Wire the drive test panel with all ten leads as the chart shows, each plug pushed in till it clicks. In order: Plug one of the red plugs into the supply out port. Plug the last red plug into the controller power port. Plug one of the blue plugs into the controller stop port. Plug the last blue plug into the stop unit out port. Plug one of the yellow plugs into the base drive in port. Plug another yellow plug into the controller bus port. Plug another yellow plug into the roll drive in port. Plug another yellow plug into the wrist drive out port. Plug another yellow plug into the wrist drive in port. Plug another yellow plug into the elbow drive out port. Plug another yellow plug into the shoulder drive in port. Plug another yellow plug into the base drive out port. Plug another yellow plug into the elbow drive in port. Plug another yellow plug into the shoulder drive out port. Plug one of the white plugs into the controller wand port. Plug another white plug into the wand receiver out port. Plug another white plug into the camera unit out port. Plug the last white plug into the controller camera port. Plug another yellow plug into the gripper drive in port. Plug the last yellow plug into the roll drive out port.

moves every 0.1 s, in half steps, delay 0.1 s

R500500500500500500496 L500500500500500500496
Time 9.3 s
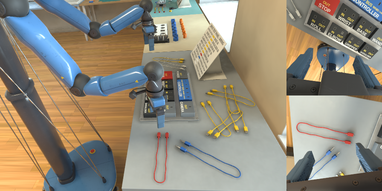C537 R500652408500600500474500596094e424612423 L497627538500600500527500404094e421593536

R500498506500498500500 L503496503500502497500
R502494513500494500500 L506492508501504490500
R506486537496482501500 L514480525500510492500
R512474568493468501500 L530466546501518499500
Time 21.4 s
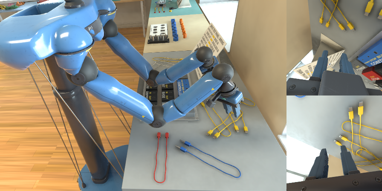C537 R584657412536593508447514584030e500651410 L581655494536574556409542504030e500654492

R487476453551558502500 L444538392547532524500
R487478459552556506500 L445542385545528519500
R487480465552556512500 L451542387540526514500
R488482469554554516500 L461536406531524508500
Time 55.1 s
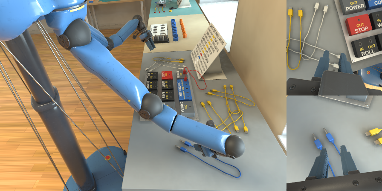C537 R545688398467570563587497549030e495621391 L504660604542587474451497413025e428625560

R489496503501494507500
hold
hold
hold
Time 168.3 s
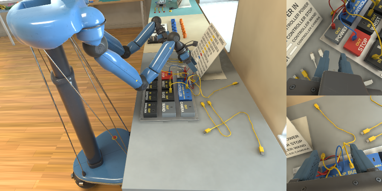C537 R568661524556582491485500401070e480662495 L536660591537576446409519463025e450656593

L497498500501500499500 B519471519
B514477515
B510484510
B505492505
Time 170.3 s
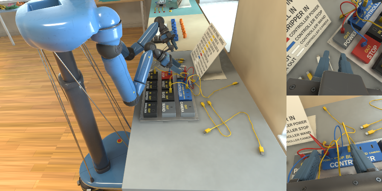C537 R543663527576564494492500400070e466676478 L543660590542575449412520457025e459657586

hold
R500500500
hold
hold
hold
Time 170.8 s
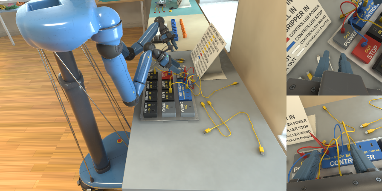C537 R542664528576565494492500400070e465676478 L543660590542575449412520457025e459657586

L499500501
hold
hold
hold
R490498496500498500460 L501500496503502500511
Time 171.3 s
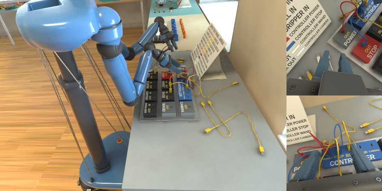C537 R542664528576565494492500400070e465676478 L543660590542575449412520457025e459657586

R476496488501498499460 L504502490504508499500
R445492471501498496460 L512506473513518496500
R415488459501498496500 L522512454521526493500
R402486452501498496460 L530514440528536488500
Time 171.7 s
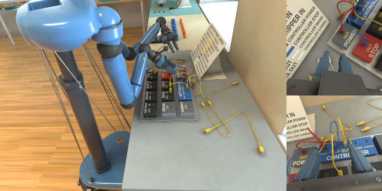C537 R533662523577563495493501400057e461677473 L545661586539578451409525468032e460656585

R405486452 L535516433532544487500
R436492465501500499500 L537518430532548487500
R469496483501500499500 L537520430532550487500
R489498494 L537520430532552487500
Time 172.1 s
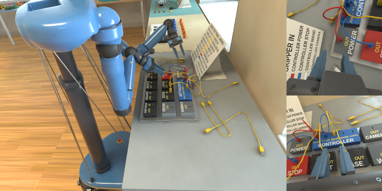C537 R516660515579561497495503400024e454678461 L553665571531585458408537508036e467654576

L537518430534554488500
L537518430534554488500
R499500499 L536516432531554488500
L532514439527548490500
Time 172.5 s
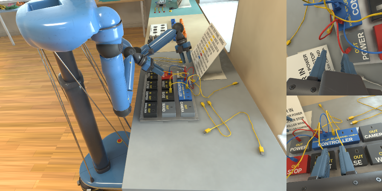C537 R515660515579561497495502400024e454678460 L561670555524592469424537554036e474649566

L525512449523540494500
L515508470516526496500
L507502487506512497500
L501502496501504499500
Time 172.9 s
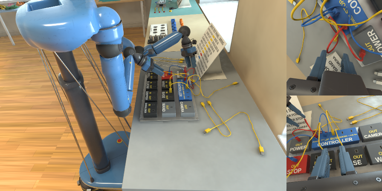C537 R515660514579561497495502400024e454678460 L566672546521595477443531576036e479645558

L501500499
hold
hold
L499504499500500500494
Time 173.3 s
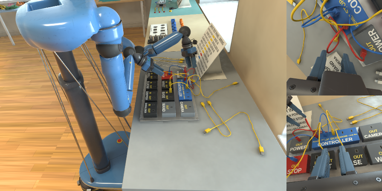C537 R515660515579561497495502400024e454678460 L566672546521595477444531577036e479644558

L500512497499500499500
L503530494499500496500
L506546491499498496500
L507552490499498496500
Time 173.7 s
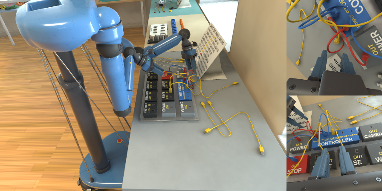C537 R515660515579561497495502400024e454678460 L566677545523595477444532577030e478646558

L508550491497498494500
L506534494
L501516499
L499506499
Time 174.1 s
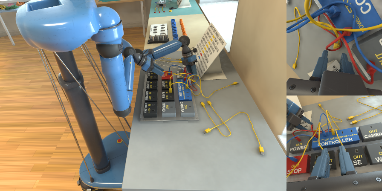C537 R515660515579561497495502400024e454678460 L568686543526594476444535575030e475649557

hold
hold
hold
hold
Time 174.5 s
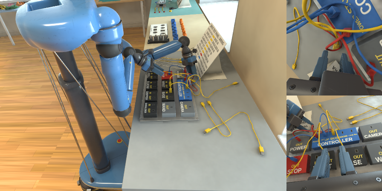C537 R515660515579561497495502400024e454678460 L568687543526594476444535575030e475649557

L501514499499490496500
L503530497499482493500
L506536494497486494500
L508532494499492496500
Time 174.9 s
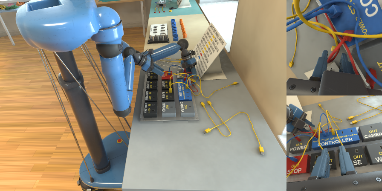C537 R515660515579561497495502400024e454678460 L568691543530592477440537570030e472651557

L508524494
L504516496
L503508497
L500504500
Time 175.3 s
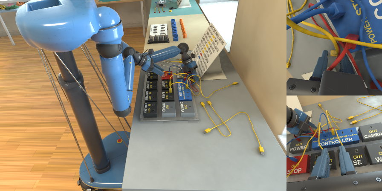C537 R515660514579561497495503400024e454678460 L570696541532592478438538569030e472652556

hold
L500500500499500499470
hold
hold
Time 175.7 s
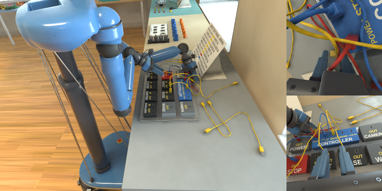C537 R515660515579561497495502400024e454678460 L570696541532592477438538569021e472652556

hold
hold
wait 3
L501494501503500500500
L506484503508502497500
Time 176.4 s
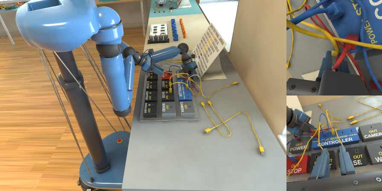C537 R515660515579561497495502400024e454678460 L570696541532592477438539569015e472652556

L510464504518504496500
L513446507524502495500
L507440507510490501500
L499446504492476511500
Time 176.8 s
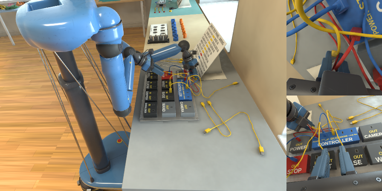C537 R515660515579561497495502400024e454678460 L572688543535593488441532574015e474650554

L492452503475462520500
L486458500464452526500
L483460500459450530500
L484460499461452532500
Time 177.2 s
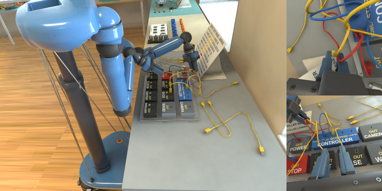C537 R515660515579561497495502400024e454678460 L570678543526595481419532549015e479645556

L483460497462454533500
L482462499465456536500
L486464500469462534500
L487468499473468530500
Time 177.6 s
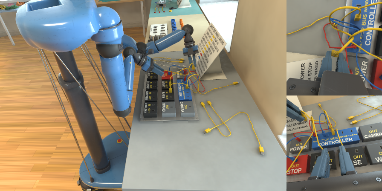C537 R515660515579561497495502400024e454678460 L566668543510591459401514505015e484637563

L492480500483480520500
L496490499493490510500
hold
hold
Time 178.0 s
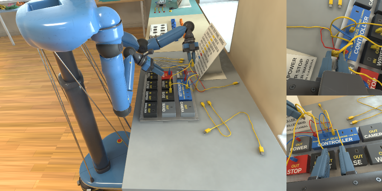C537 R515660515579561497495502400024e454678460 L565664543505587451400500490015e485635564

L499500501500500500500
hold
L500498500
hold
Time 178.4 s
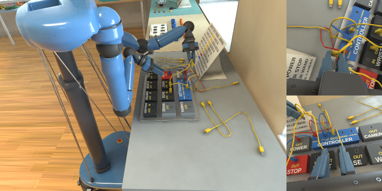C537 R515660515579561497495502400024e454678460 L565664543505587451400500490015e485635565

hold
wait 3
L500496500
L500478500
L500460500
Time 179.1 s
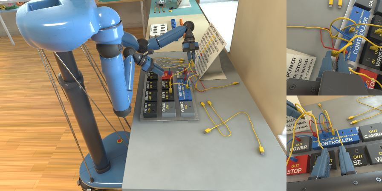C537 R515660515579561497495502400024e454678460 L565664543505587451400500490015e485635564

L500452500
L500454500
L500472500
hold
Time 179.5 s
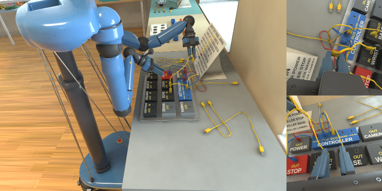C537 R515660515579561497495502400024e454678460 L565655543505587451400500490015e487631565

hold
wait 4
L500500500
hold
hold
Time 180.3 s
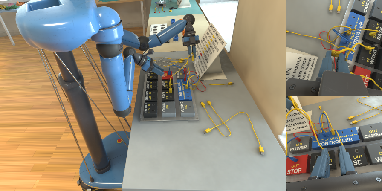C537 R515660515579561497495502400024e454678460 L565654543505587451400500490015e487631565

hold
B498502499
B493508495
B486516490
L493496501 B479524485
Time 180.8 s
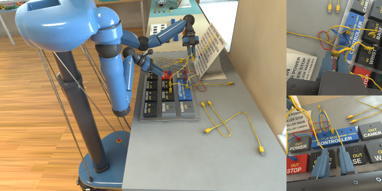C537 R513660514579562496493503400024e452678460 L563654542504587451400500491015e486631565

B474530481
B471534478
B469537476
B468537476
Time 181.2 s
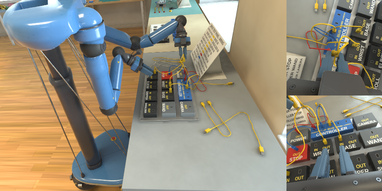C537 R496660516579561492487502401024e435678465 L548654541502587450400500498015e474631568

B469535477
B472532479
B477528482
B483520487
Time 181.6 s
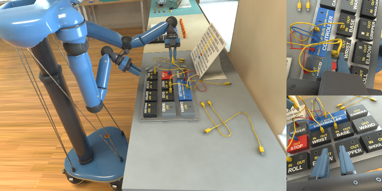C537 R479660519578561486481502402024e413678472 L532654540498587450400500504015e460631572

B489512492
hold
hold
hold
